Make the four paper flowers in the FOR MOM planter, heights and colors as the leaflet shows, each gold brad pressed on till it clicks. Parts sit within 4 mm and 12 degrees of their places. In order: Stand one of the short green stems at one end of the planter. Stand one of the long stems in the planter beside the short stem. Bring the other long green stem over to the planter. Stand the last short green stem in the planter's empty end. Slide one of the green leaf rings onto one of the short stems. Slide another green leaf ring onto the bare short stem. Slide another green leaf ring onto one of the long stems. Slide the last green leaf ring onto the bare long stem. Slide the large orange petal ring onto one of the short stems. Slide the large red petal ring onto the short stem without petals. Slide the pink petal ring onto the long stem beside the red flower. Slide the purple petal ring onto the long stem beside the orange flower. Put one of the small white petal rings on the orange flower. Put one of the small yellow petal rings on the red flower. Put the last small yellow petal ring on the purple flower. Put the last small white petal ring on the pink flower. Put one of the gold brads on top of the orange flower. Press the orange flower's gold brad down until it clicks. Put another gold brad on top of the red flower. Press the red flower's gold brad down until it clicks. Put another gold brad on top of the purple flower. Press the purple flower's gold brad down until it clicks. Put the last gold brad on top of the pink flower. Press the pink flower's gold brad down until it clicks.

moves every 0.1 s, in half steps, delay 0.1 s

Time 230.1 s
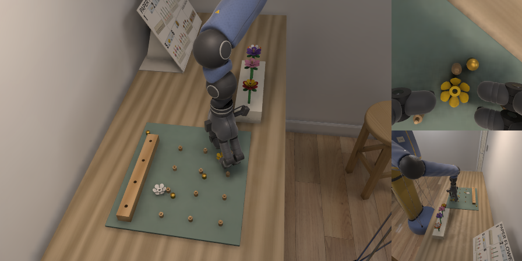C545 R509694422500600500540500408039t500468658i515529660m485529660e564562502

R499510496i500495500m500495500
Rt500503500i500495500
R502498499t500503500i500495500m500495500
Rt500503500i500495500m500496500
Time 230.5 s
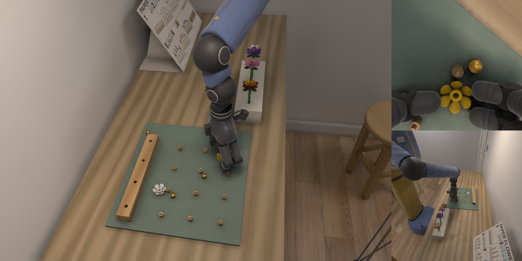C545 R509697422500600500540500408029t500472658i515524660m485524660e564564501

Rt500503500i500495500m500496500
Rt500499500i500499500m500496500
Rm500496501
Ri500501499m500495500
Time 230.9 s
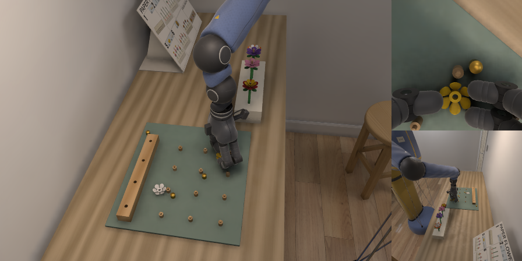C545 R509697422500600500540500408023t500474659i515520661m485519660e564564501

Ri500501500m500495500
R501498498m500495500
R501490498m500495500
R501482496m500495500
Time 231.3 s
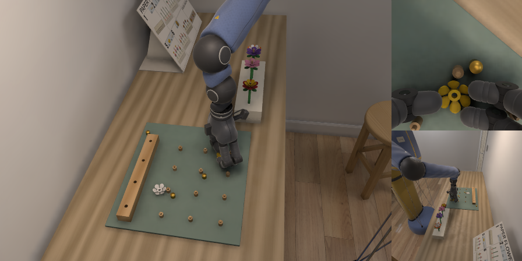C545 R509697422500600500540500408022t500473659i515521660m485515660e564564501

R501474496m500495500
R501470498t500503500i500499500m500500499
R500478500t500505499i500497499m500499499
R501492498t500506500i500497500m500497500
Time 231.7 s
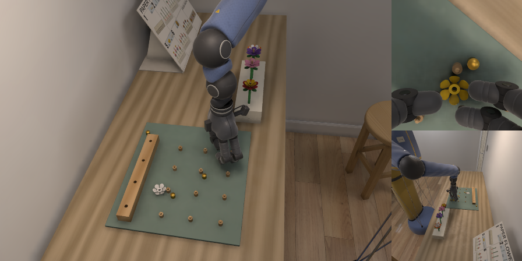C545 R509692422500600500540500408019t500474659i515521660m485509660e564562502

Rt500507500i500495500
Rt500506500i500495500
Rt500499500i500502500m500512500
Rt500489501i500512500m500517500
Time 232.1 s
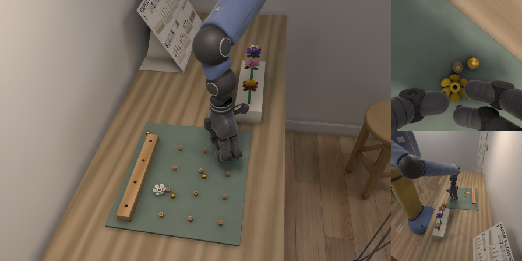C545 R509692422500600500540500408007t500482658i515516660m485507660e564561503

Rt500484501i500517500m500523500
Rm500517500
hold
hold
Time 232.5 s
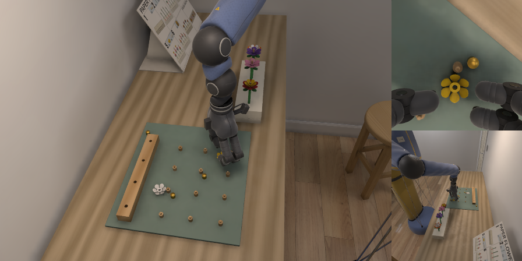C545 R509692422500600500540500408038t500468659i515530660m485528660e564561503

Rt500499499
hold
hold
R502508499500496500500t500505500i500495500m500495500
R504518501500492500500t500506500
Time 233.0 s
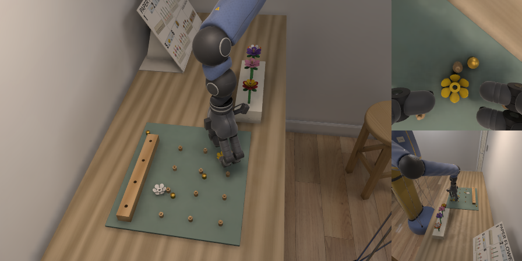C545 R509692422500600500540500408044t500466658i515533660m485533660e564561503

R504520501500494500500t500506500i500495500m500495500
R502516501i500495500m500495500
R501510498t500502500i500495500m500495500
Rt500502500i500495500m500495500
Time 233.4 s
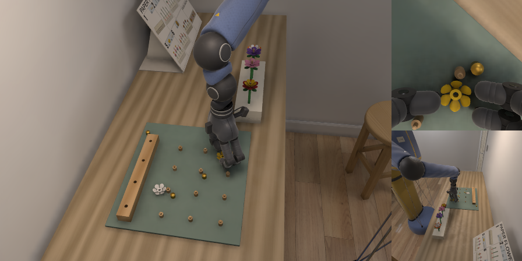C545 R510696423500600500544500410032t500472658i515527660m485527660e565564502

Rt500503500i500495500m500495500
R503498497500498500500t500503500i500495500m500495500
Rt500503500i500495500m500495500
Rt500499500i500501500m500495500
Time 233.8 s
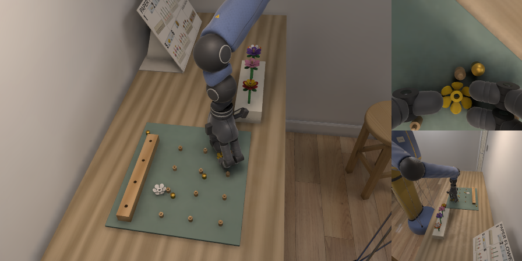C545 R509697423500600500544500410025t500474658i515522660m485522660e565564502

R501498498i500501500m500495500
Rt500502499i500499499m500499499
Rt500504498i500497499
R501496498t500504499
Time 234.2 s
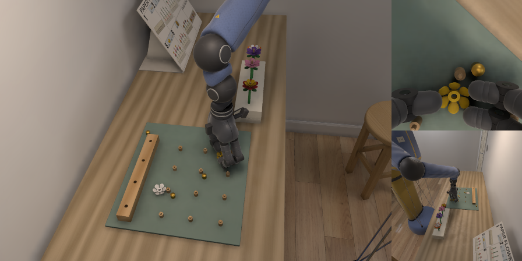C545 R510697423500600500545500410024t500473659i515521660m485518661e565564502

R501490498m500498499
R501482498
R501474498e497482503
R501470498
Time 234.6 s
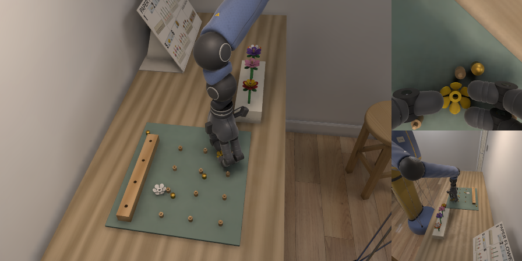C545 R509696423500600500545500410023t500475659i515520660m485519660e565563502

R501480498
hold
hold
R509484517
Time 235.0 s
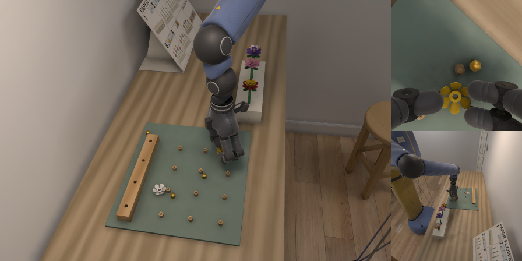C545 R509691423500600500545500410022t500475659i515520660m485519660e565560503

R518470539
R526456560500496500500i500497499
R532446574500490500500
R534440581501488498500e561448560
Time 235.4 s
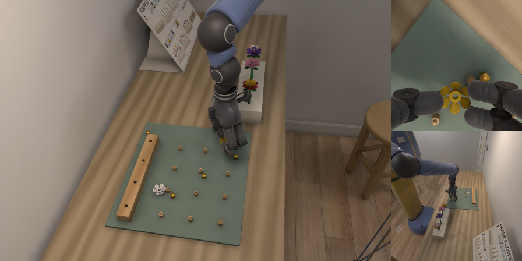C545 R513686431500600500546500411022t500475659i515520660m485519660e571556510

R533438579499486498500t500503498e562444556
R531438578499484498500
R533438579499482498500
R533438579499482498500
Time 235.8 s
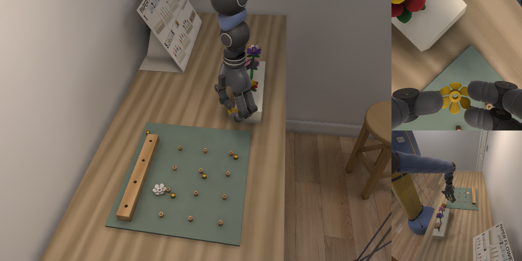C545 R520673450500600499555499417022t500475659i515520660m485519660e585544523

R534440581501482498500
R533442583501482496500e572456538
R533444583499484496500e569460533
R535450584499486498500e576466533
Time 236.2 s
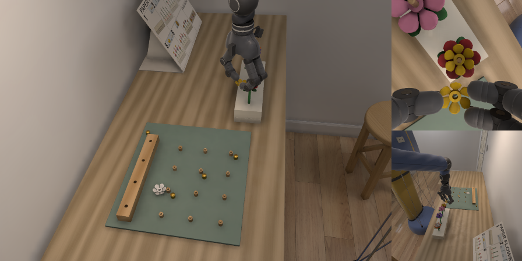C545 R527660468501600498567498425022t500475659i515520660m485519660e602534533

R536458588501486498500
R536468590501488498500
R537482586501492498500
R531494572501496498500
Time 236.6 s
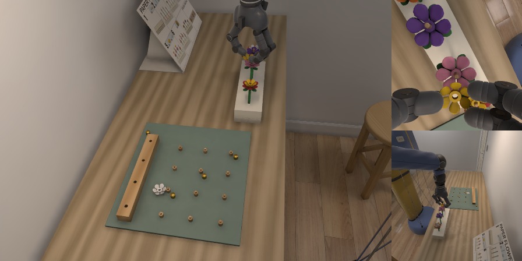C545 R534651486503600498573497432022t500475659i515520660m485519660e620528540

R522504553
R512506529e519498506
R507502512502500501500
R503498503
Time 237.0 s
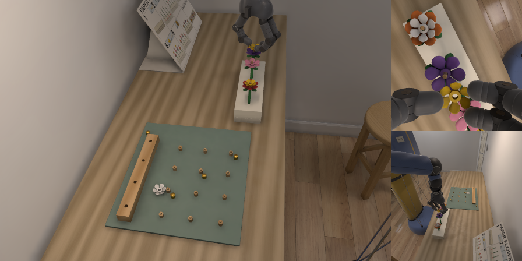C545 R540652501504600497575495434022t500475659i515520660m485519660e629528543

hold
hold
R502498499
R501498502
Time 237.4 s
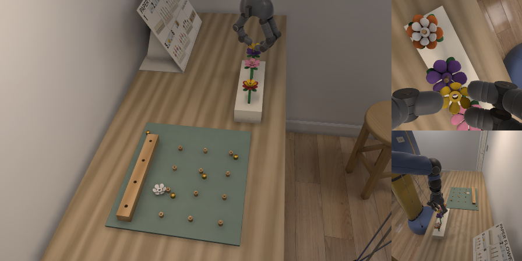C545 R541652502503600498575496434022t500475659i515520660m485519660e630527543

R500498506
R502498509498500499500
R502498509
R502500507
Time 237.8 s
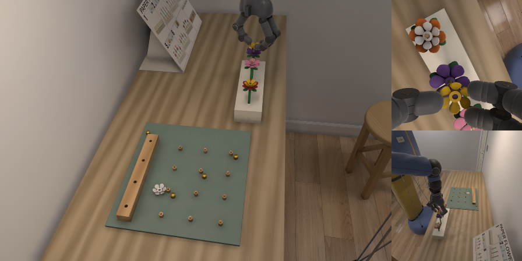C545 R541652504504600497575495434022t500475659i515520660m485519660e631528543

R500500506500500500500
R500502506
R501502504
R502504501500500500500
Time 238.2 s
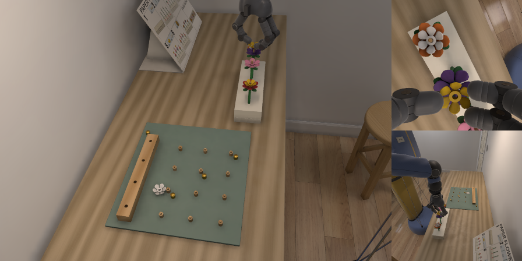C545 R541653506504600497575495435022t500475659i515520660m485519660e631528543

R502506499
R501506496
R501506496500500500500
R501506496
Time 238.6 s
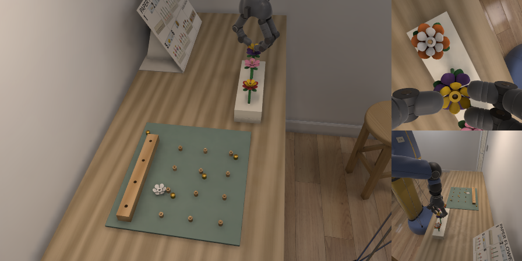C545 R541655507504600496575495435022t500475659i515520660m485519660e631529543

R501506496
R501506498
R501506498
R501504496
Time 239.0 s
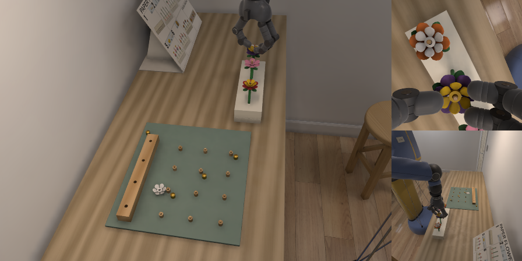C545 R541657507504600496575494435022t500475659i515520660m485519660e631530543

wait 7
Rt500503499
Rt500501500i500498500m500499500
Rt500499500i500501500m500501500
Rt500498500i500502500m500502500
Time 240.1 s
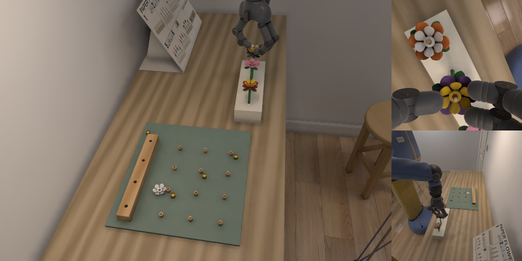C545 R541658507504600496575494435022t500475659i515520660m485519660e631530543

Rt500497500i500504500m500503500
Rt500495500i500506500m500507500
Rt500492500i500511500m500512500
Rt500494500
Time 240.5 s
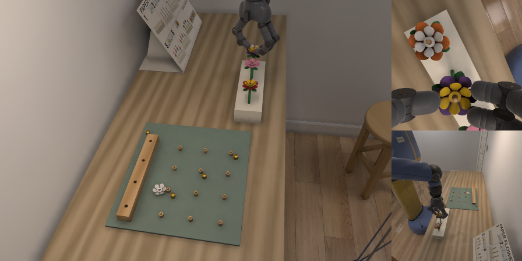C545 R541658507504600496575494435031t500470659i515525660m485524660e631530543

hold
hold
hold
R497484491
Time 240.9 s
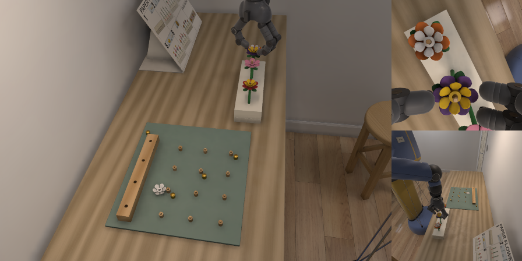C545 R541658507504600496575494435044t500466659i515532660m485532660e631530543

R490468478
R476468453500504500500
R462480424500508500500
R452494408502510501500e425504479
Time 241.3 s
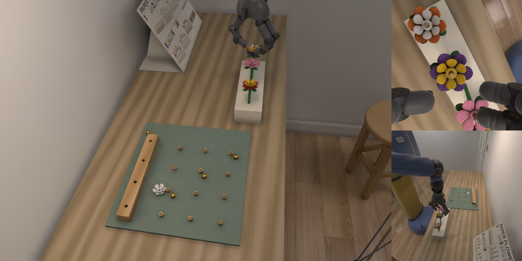C545 R537653499504600496574495433045t500465659i515533660m485533660e627529542

R450506403502514501500e418510475
R450514403500516500500e417518471
R450520408500516500500e420524468
R445520410501518502500e415526462
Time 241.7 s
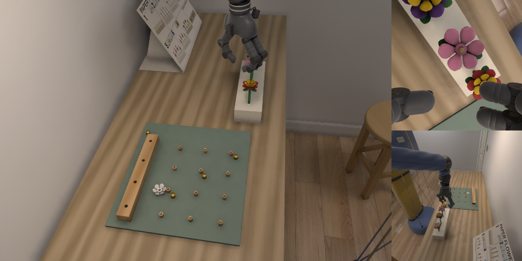C545 R525655479504600497566495425045t500465659i515533660m485533660e609531536

R444526410501520502500e417528458
R444528410501520502500
R443528412501520502500
R442532414501520502500
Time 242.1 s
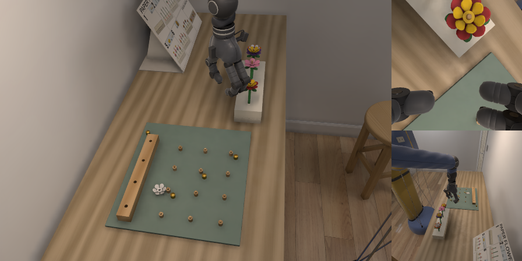C545 R512662459502600497554497416045t500465659i515533660m485533660e590536527

R442532416501520502500e425534444
R442534416501520502500e423532437
R439534417501520502500
R441534418501520502500
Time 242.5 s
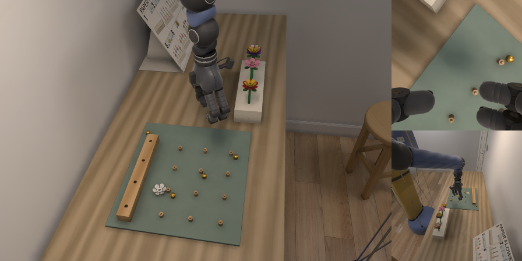C545 R499670441501600498540498408045t500465659i515533660m485533660e572544513

R441534418501520502500
R441534418501520502500
R439536417501518502500e437534418
R439534417502516501500
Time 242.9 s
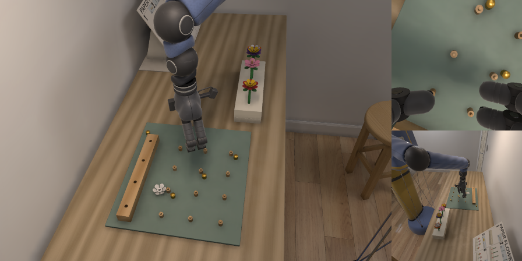C545 R487677425501600499527499404045t500465659i515533660m485533660e557553497

R442534416502514501500
R441534418501512502500
R443534420501510502500
R450530431501508502500
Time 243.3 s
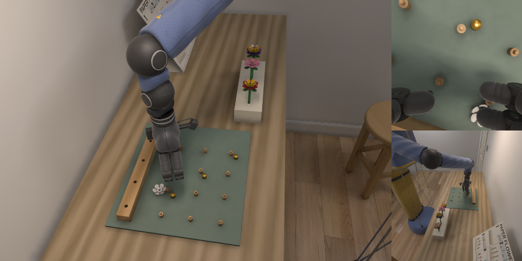C545 R471687405502600500515499401045t500465659i515533660m485533660e544560476

R462522445
R475512465
R487506481
R495502490
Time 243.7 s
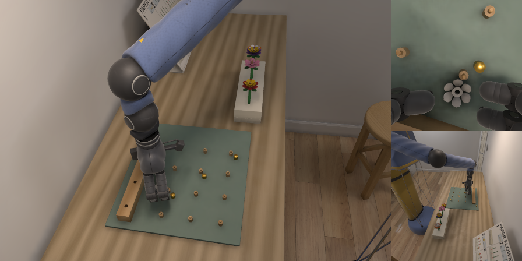C545 R464691394501600500512500401045t500465659i515533660m485533660e537565461

hold
hold
R501500498t500499500i500499500m500499500
R501508498t500503500i500495500m500495500
R502518501502498501500e498506491
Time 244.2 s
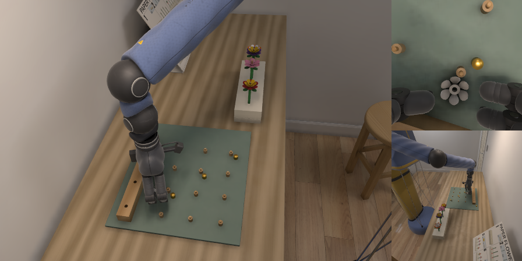C545 R463692393501600500512500401045t500465659i515533660m485533660e537565460

R502520501t500504500i500495500m500495500
R501514498t500505500i500495500m500495500
R501508498i500495500m500495500
Rt500504500i500495500m500495500
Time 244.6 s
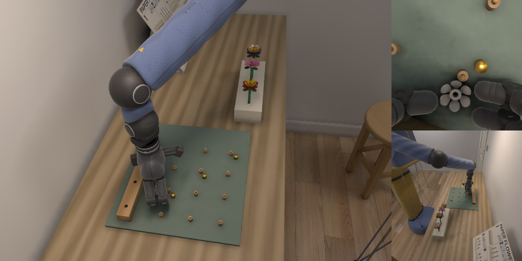C545 R463696394500600501513501401035t500470659i515527660m485527660e537567459

R502500499t500503500i500495500m500495500
Rt500503500i500495500m500495500
Rt500504500i500495500m500495500
Rt500499500i500498500m500495500
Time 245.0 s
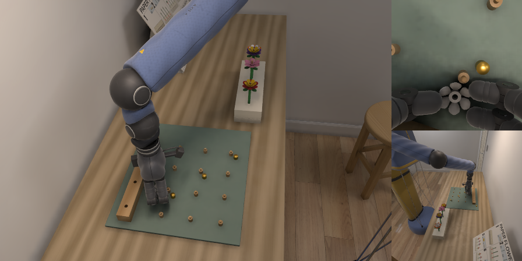C545 R463697394500600501513501401025t500474659i515521660m485521660e537567459

Rt500501499i500499499m500499499
R501498498t500502498i500499499
hold
Rt500504499i500498500m500499500
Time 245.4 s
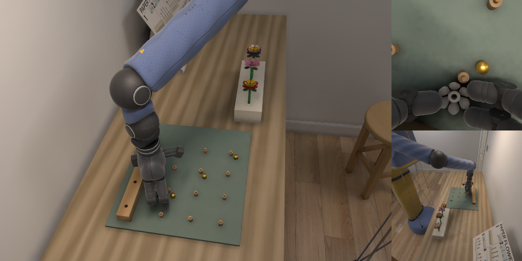C545 R463697394500600501513501401023t500474659i515519660m485519660e537567459

R501490498m500498500
R502482499t500503499
R502474499i500497499m500497499
R501470498
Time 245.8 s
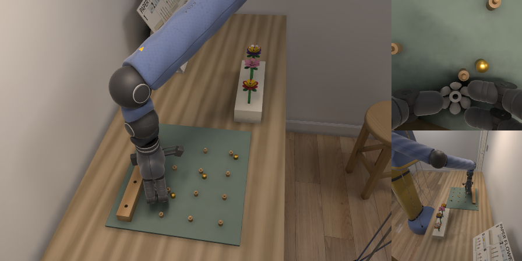C545 R463696394500600501513501401022t500475659i515520661m485519660e537566459

R501478496
hold
hold
hold
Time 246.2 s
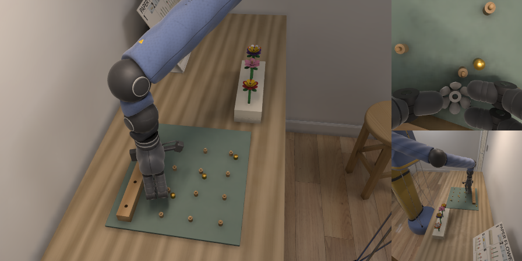C545 R463691394500600501513501401022t500475659i515520661m485519660e537564460

R515490513
R531480530500498500500
R548468548498494499500
R559464560498490499500e537472580
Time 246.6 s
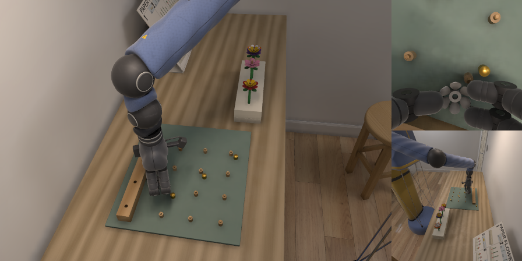C545 R466689397500600501514501401022t500475659i515520661m485519660e539563466

R564462565498486499500
R566460566499484498500m500497498
R566460566499482498500
R564460565499480498500
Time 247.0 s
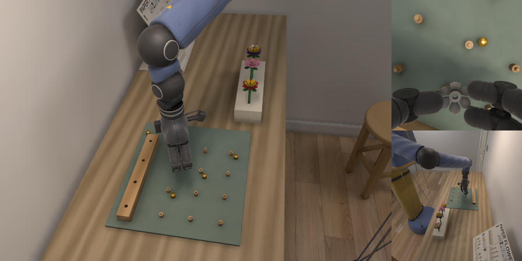C545 R480681412500600499523500403022t500475659i515520661m485519660e548556485

R563460567499478496500
R565462570499478496500e551464566
R565464570499478496500e559466568
R562464571499476496500e562470565
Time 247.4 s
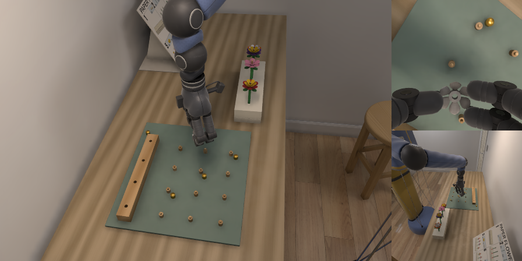C545 R494673427501600499539499408022t500474659i515519661m485519660e561549502

R562466573499476496500e563468561
R562466573499478496500e568468560
R562468573499478496500e569470556
R559468574499478498500e570470552
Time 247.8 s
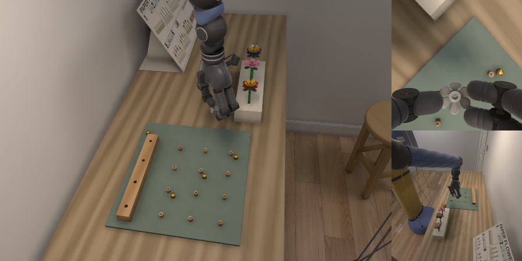C545 R508666444503600498554497416022t500474659i515519661m485519660e575541516

R557468574499480498500
R559470576499480496500
R559472576499482496500
R557472576501486498500
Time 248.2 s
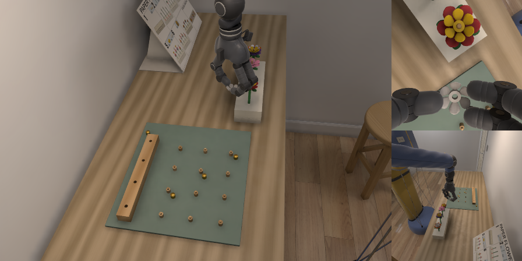C545 R521659461505600498567495426022t500474659i515519661m485519660e592535528

R555472575501488498500
R552476570501490498500
R542480556
R528484538
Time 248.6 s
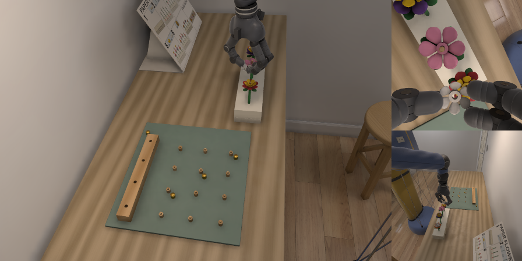C545 R533654478506600498574494433022t500474659i515519661m485519660e611531537

R516490522501500498500
R509494511
hold
R502496499
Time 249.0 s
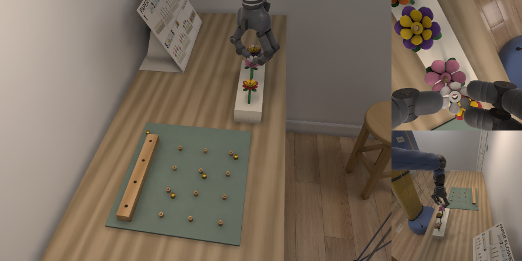C545 R538652485506600498575494434022t500474659i515519661m485519660e617530540

hold
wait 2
R499498502
R500498506502500499500e487454496
R502498507e489454497
